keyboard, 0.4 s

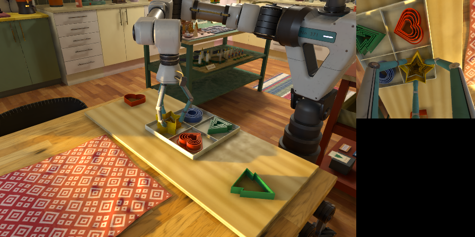R -24 444 763, 0 100 1, -100 0 -1, 61, tips 0 -35 199, 30 18 199, -36 20 200. Base. Camera 503, 0 50 87, 100 -1 0

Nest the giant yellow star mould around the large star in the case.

> f18 w1 x15
